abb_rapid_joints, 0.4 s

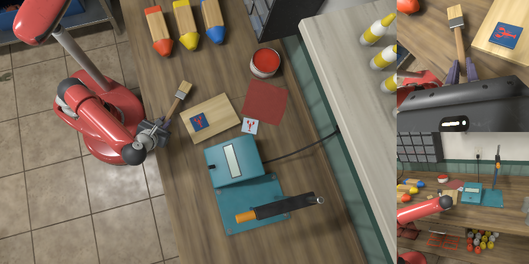R joints 12 5 -1 79 47 106 84, 454 70 900, -5 73 -68, 100 5 -2, 17. Torso joints 174. Camera 704 -98 1866, -12 19 -97, 87 50 -1
MoveAbsJ [12.4,5.3,-0.6,79.5,46.8,105.6,83.7], vmax, fine, tool0;
g_MoveTo 17.1;
Set_torso [174.3];

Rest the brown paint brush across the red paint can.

MoveAbsJ [3.8,5.0,4.6,74.3,46.0,90.4,106.4], vmax, fine, tool0;
g_MoveTo 0.0;
